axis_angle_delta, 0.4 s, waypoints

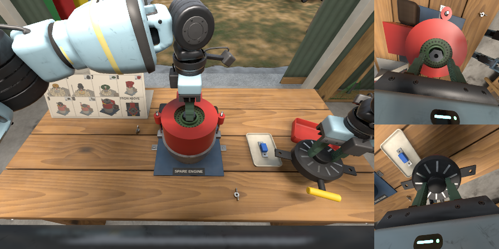R 387 -367 149, -1 0 -100, -29 -96 0, 43. L 491 -6 223, -1 -1 -100, -100 1 1, 57. Base. Head 0 52. Camera 181 0 543, 62 0 -79, 0 -100 0

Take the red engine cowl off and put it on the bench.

right position: -3.0 -9.0 -6.0; rotation: -0.08 -0.25 -0.96 0.3; gripper: 2.7
left position: 0.1 0.1 0.0; rotation: 0.02 0.07 1.00 0.1
base: 0.0 0.0 0.0
